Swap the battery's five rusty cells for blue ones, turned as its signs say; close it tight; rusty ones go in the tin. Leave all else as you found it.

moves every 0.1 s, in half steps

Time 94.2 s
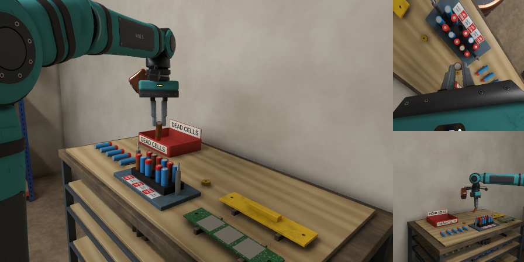C515 R478555451504599489403501478016

R519494661589590502500
R524490660588590492500
R529490656587588483500
R529504643579582476500
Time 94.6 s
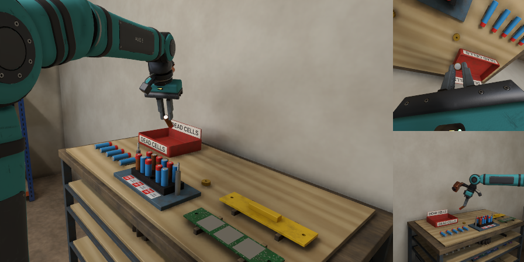C515 R483555478513593534405502531016

R528518628570574471500
R526536613562566469500
R523562601552558466500
R520588590546554466500
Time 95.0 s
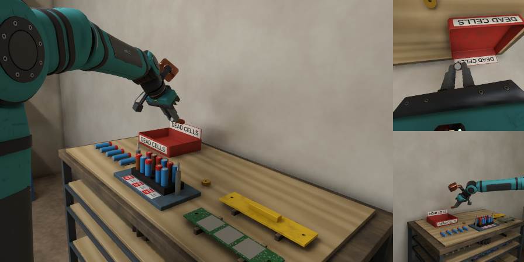C515 R488561495543575551423501564016

R513614573536542471500
R507636550525530479500
R502634528515516486500
R501618511
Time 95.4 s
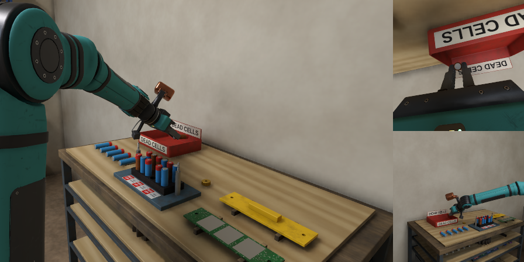C515 R489581503559562551434500575016

R499582502
R498546499
hold
R499506497
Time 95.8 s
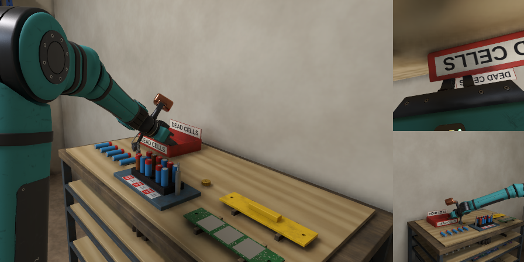C515 R489589503560562551435500576017

hold
hold
R501498498500500500511
hold
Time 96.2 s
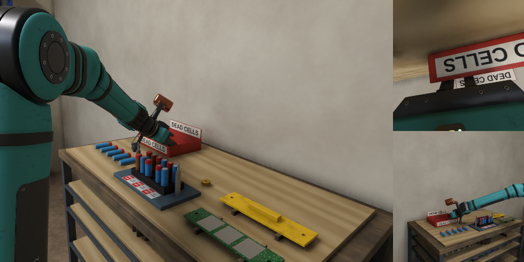C515 R489589503560562551435500576027

hold
hold
hold
hold
R499472497
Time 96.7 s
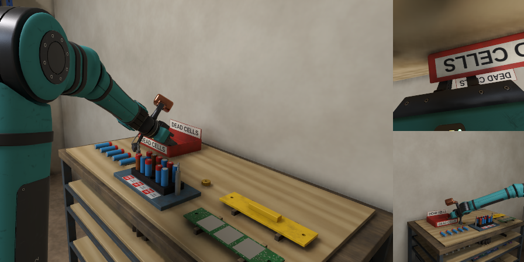C515 R489589503560562551435500576028

R497448497
R482420484
R463410465
R428426436
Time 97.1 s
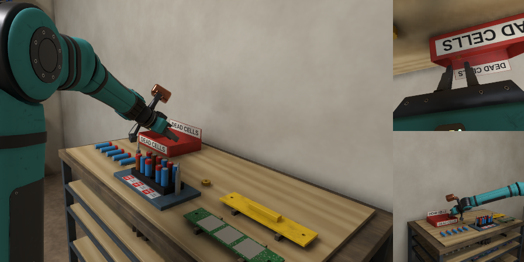C515 R486579501560562551435500576028

R397452407499500502504
R372478387
R361494375
R357516372
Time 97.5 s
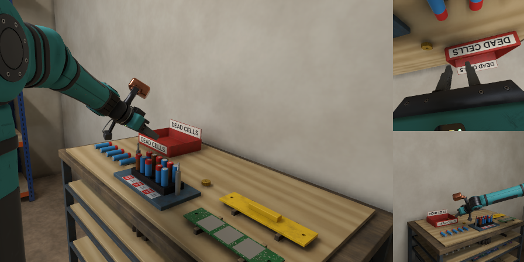C515 R467575485559562551435500576032

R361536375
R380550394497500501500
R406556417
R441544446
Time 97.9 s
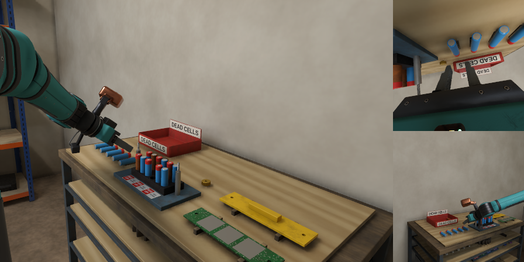C515 R449582469559562551435500576032

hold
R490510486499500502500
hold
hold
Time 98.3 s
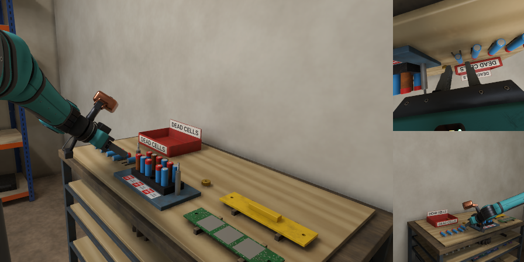C515 R447584467559563551435500576032

hold
R508496507
R516494515
R525496522
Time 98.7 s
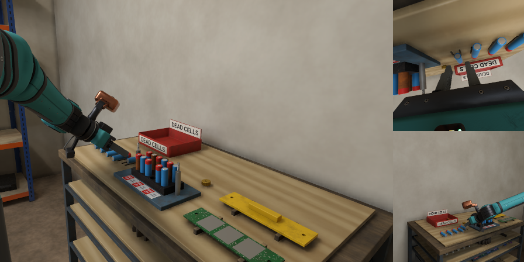C515 R448584468559563551435500576032

R528500525500498500500
R522500517
R514500510
hold
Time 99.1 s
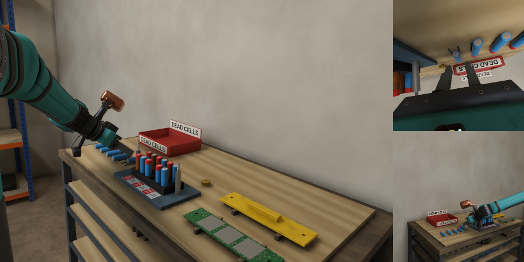C515 R451584471558563551434500575032

hold
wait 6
R504510499
R508524502
R508538502
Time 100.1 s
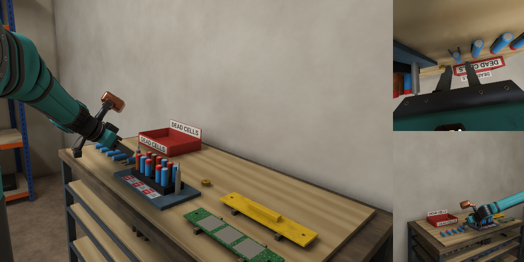C515 R452586471558563551434500575032

R504542501
R502532501
R501520498
hold
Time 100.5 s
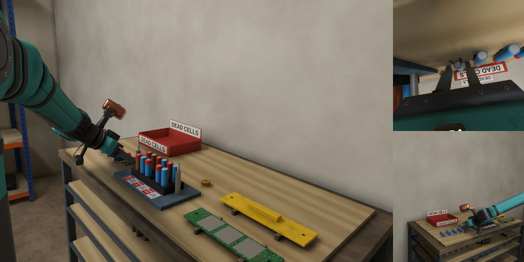C515 R452591472558563551434500575032

hold
hold
R501496498500500500475
hold
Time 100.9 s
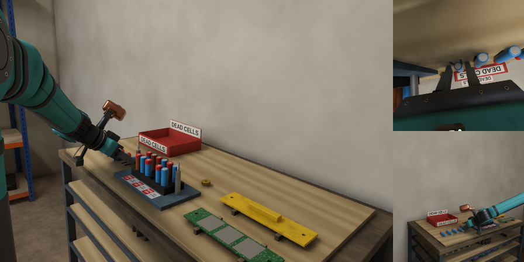C515 R452592472559563551434500575024

hold
hold
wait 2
R500496500500500500510
R498496499500500500505
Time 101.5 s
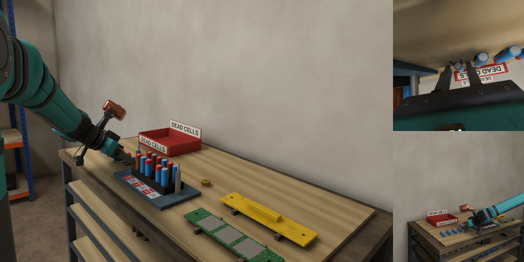C515 R452592472558563551434500575035

hold
R501498498
hold
R503496499
hold
R501494498
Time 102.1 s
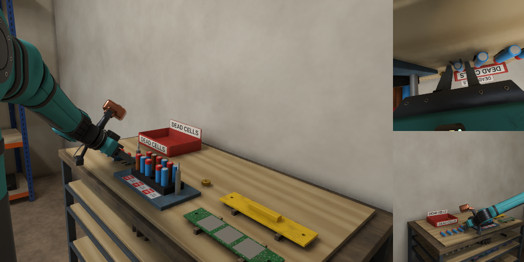C515 R452591472558563551434500575030

R501496498500500500477
R501496498
hold
hold
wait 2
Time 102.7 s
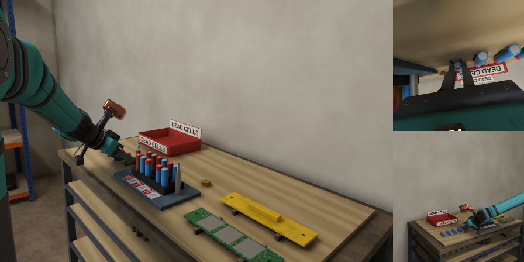C515 R452591472558563551434500575017

R501476496
R502452494499496504500
R507416483490484512500
R511388472479470521500
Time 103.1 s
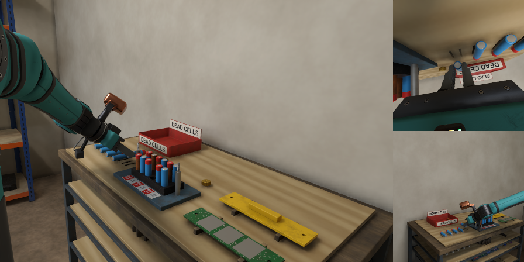C515 R453584471555566551431501573017

R516376461468458528500
R516376455463452531500
R517384453459448531500
R518388447453442531500
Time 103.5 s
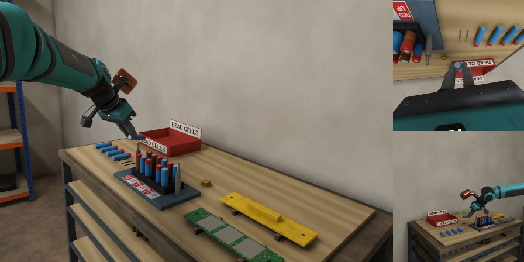C515 R456566464532583546416502555017

R519388437444436531500
R524398428437428529500
R529422419428422524500
R535452413421418518500
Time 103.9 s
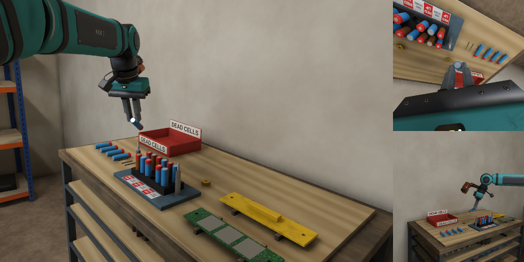C515 R460552454506597523402502520017

R541476408416416508500
R548490406413416498500
R554498406413418490500
R560502408414418480500
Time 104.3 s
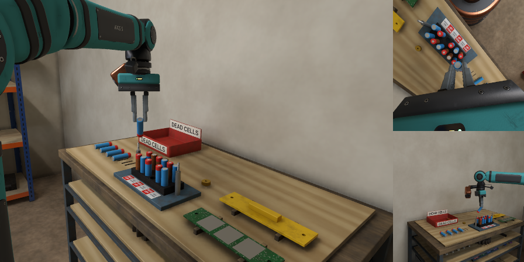C515 R467551440506598482403501475017

R561504412419420471500
R558504422427426465500
R549502438441440467500
R536500457458456472500
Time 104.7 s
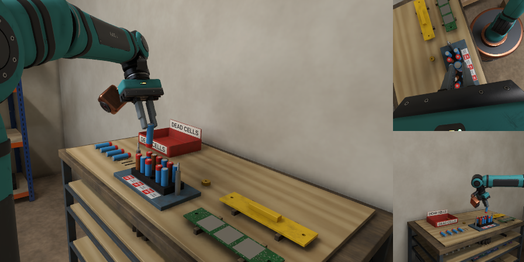C515 R476552429533584456419500441017

hold
R510498486
hold
hold
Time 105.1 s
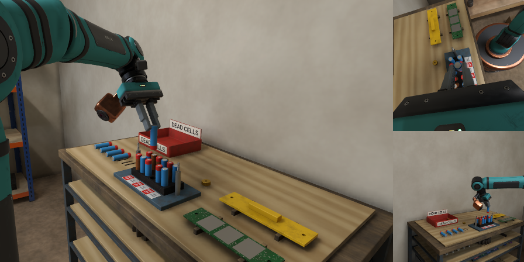C515 R478552427541578453424500435017

hold
R501518498
R501540498
R501572498
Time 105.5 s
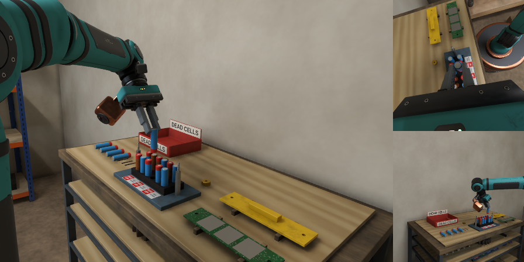C515 R478555427541578453424500435017

R501592498
R501594498
R499580497500500500500
R499552496
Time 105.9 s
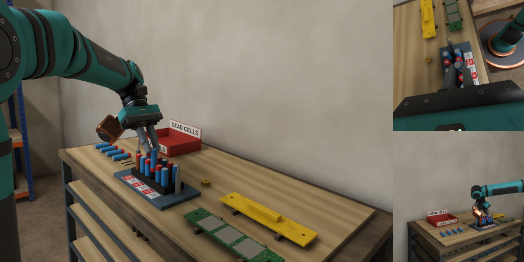C515 R478569427541578452424500435017

hold
hold
hold
hold
R500500500
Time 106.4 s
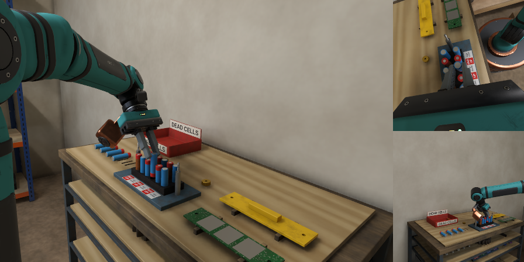C515 R478571426541578452424500435017

R500502500
R498506499
R498510499
R498512499
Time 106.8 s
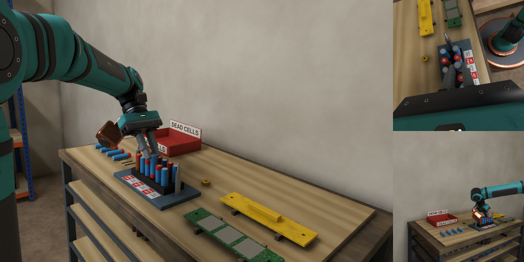C515 R478572427541578452424500435017

R500514500
R501514498
R501514498
R499512497
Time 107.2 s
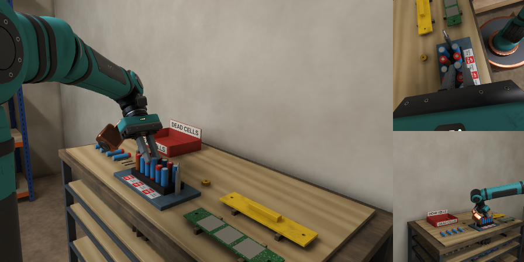C515 R478575427541578452424500435017

R499512497
R499512497
hold
hold
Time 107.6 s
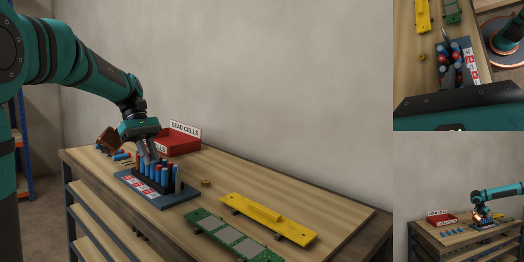C515 R477577427541578452424500435017

hold
hold
R501498498500500500510
R501498498500500500508
hold
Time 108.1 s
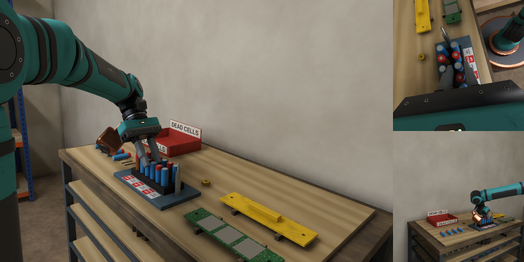C515 R477577427541578452424500435027

hold
hold
hold
hold
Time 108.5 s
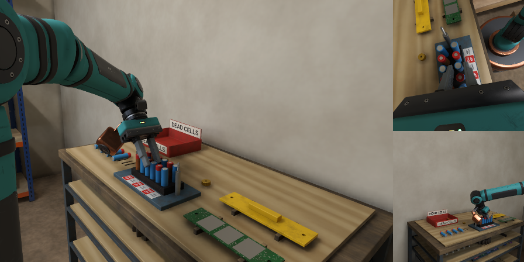C515 R478577427541578452424500435025

R501474498
R499450502
R504430516505500504500
R509432532508500507500
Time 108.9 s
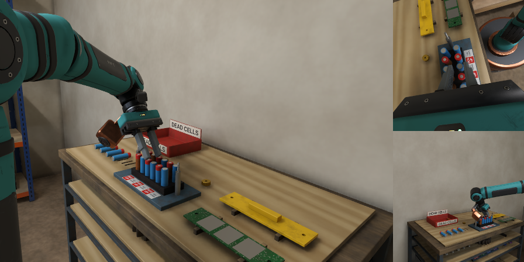C515 R478570428540579453424500435025

R516466551514500510500
R519504560517500514500
R516522549
R510518530508500507500
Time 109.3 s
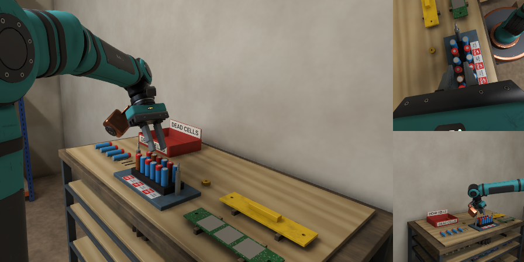C515 R480570436535584459424500435025

hold
hold
hold
R501514498
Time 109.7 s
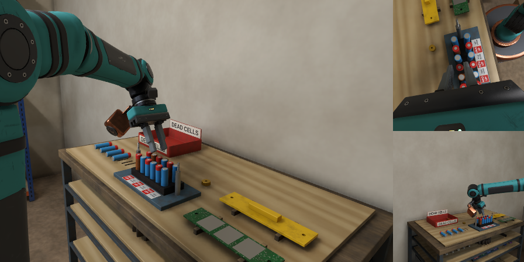C515 R480570437535585460424500435025

R501530498
R501544498
R500548500
R500536500
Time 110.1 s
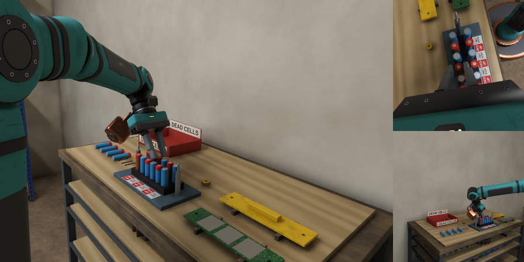C515 R481577437535585460424500435025

hold
hold
R499500497
R499498497500500500483
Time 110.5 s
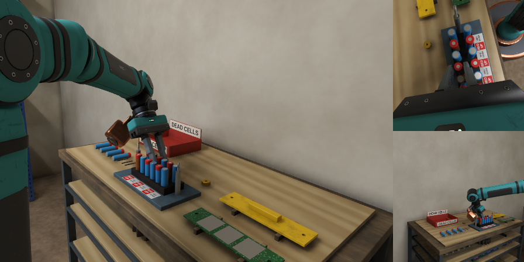C515 R481578437535585460424500435025

hold
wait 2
R501498498
hold
hold
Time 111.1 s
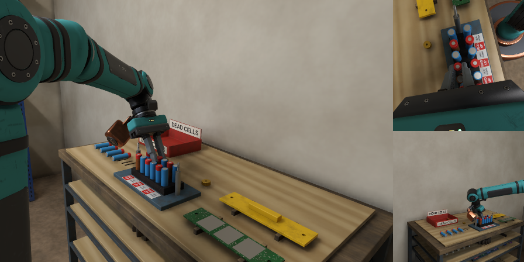C515 R480578437535585460424500435016

R501476498
R501450498
R499412497
R499386497
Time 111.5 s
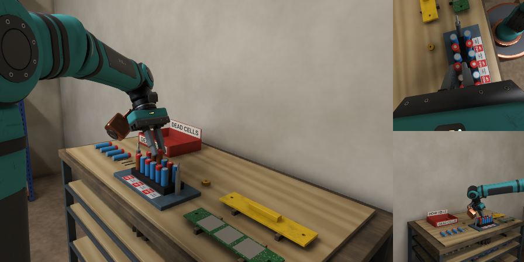C515 R481571437535585460424500435016

R499382502502500501500
R500396508505500504500
R502430534515500513500
R503462564526500523500
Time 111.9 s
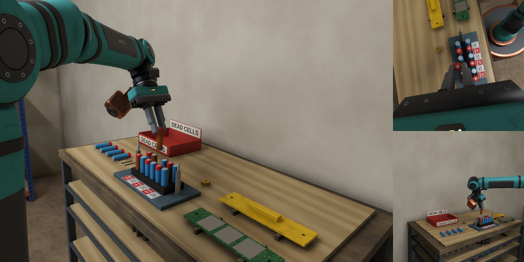C515 R480556440532588463424500435016

R503488599541500536500
R502498622552500543500
R504500637558500549500
R501498645562500550500
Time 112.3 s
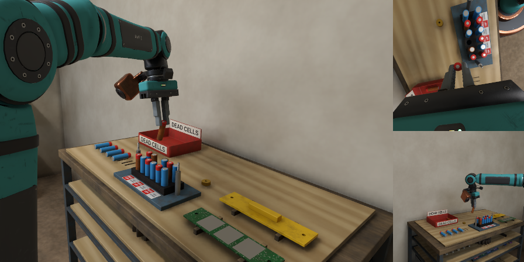C515 R481556458511599487424499435016

R502498649563500553500
R502496649563500553500
R504494650565500554500
R504496650565500554500
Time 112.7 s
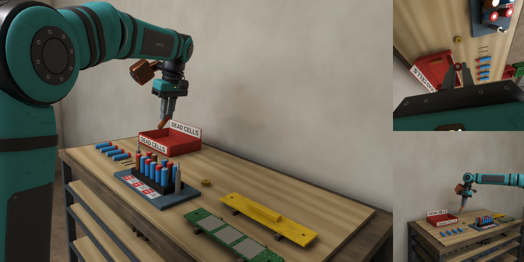C515 R481556481483597518425499434016

R505514648565502554500
R505540646563502553500
R505578640562502550500
R506612630557502547500
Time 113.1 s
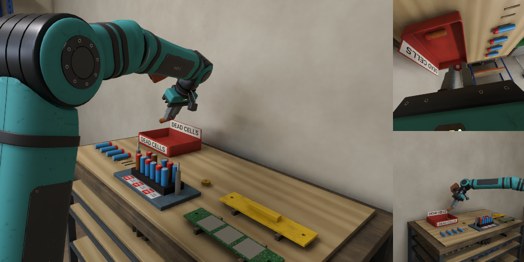C515 R481563503458578547425499434016

R507636600545502537500
R506644569532502526500
R503628539519502514500
R499602516
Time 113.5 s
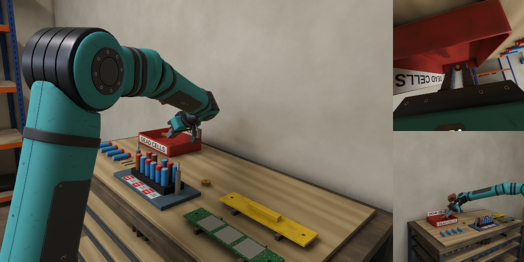C515 R482583514449562559425500434016

R499564504
hold
hold
hold
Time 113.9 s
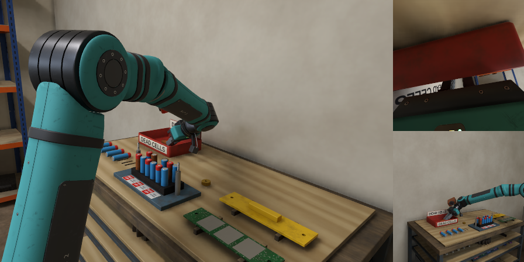C515 R482589514449562560424500435016

hold
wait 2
R498498499
hold
hold
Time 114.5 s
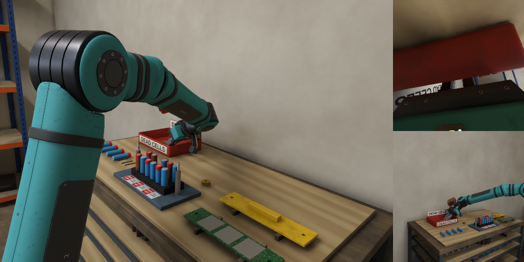C515 R482590514449562560424500435016

R496498499500500500512
hold
hold
hold
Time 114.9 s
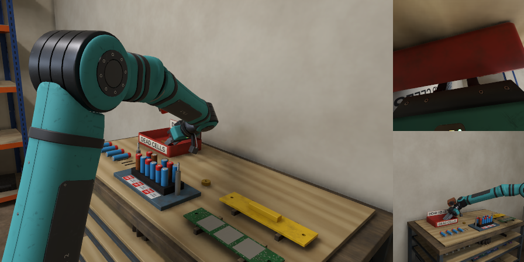C515 R482590515449562560424500435028

hold
hold
hold
R499474497
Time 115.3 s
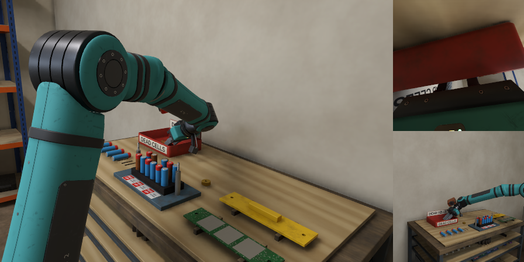C515 R482590515449562560424500435028

R497452497500498500500
R483428486500482500500
R464420474500462500500
R439436454499434497500
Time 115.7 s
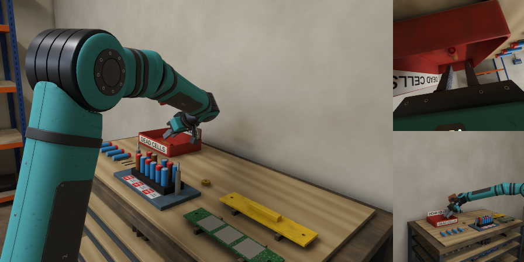C515 R479580513443562554432500427028

R419460437499410497504
R407480423497392495500
R401492415497380495500
R400498411497374495500
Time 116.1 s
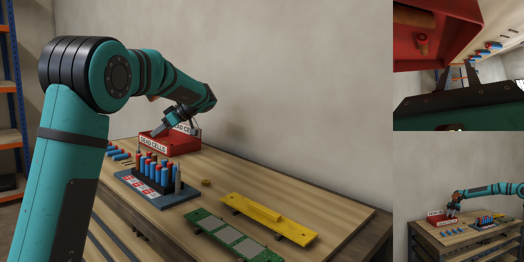C515 R466577502425564517479501402032

R404504410497374497500
R408518411499376497500
R417532416499380497500
R432538429499398497500
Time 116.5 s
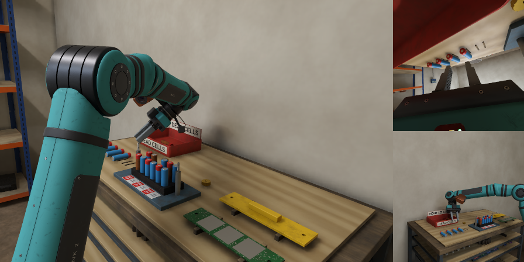C515 R452580489431566470541501409032

R448536446499420497500
R467524465498450499500
R483512480498472499500
hold
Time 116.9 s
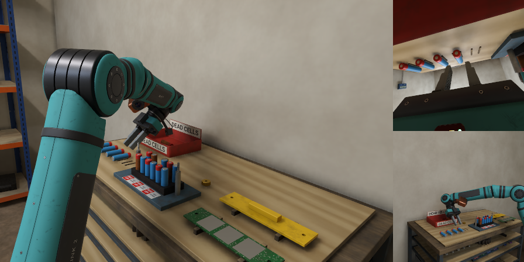C515 R447584484443567452564500424032

hold
R499500497
hold
R499502497
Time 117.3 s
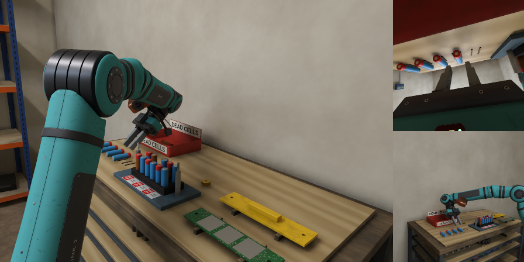C515 R447584484443566451565500424032

R499512496
R499526496499500502500
R499538496
R499542497
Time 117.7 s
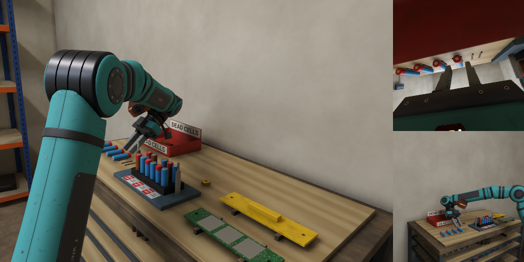C515 R447588483443566451565500424032

R501532498
hold
hold
hold
